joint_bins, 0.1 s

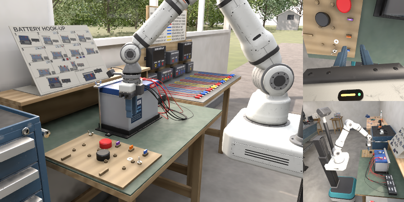R joints -32 29 108 0 42 20, 494 265 157, 1 0 -100, 20 -98 0, 31. Torso joints 467. Base. Camera -48 1008 487, 50 -82 -30, -85 -52 1

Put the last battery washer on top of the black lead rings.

119 136 127 125 121 147 72 128 128 128 128
